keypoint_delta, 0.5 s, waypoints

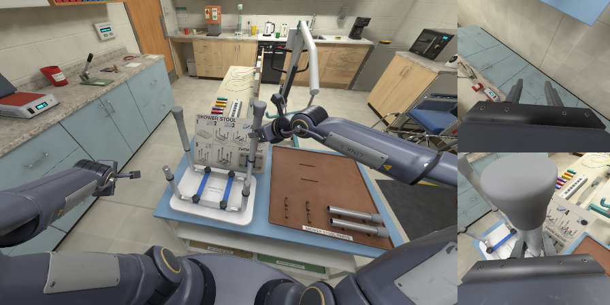R 101 372 470, -46 64 61, 80 0 60, 30. L -435 487 340, -42 77 48, 3 54 -84, 45. Base. Camera 728, 0 71 70, 100 0 0

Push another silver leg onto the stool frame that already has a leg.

R500511501524502516476502480 L500500500 B500500500
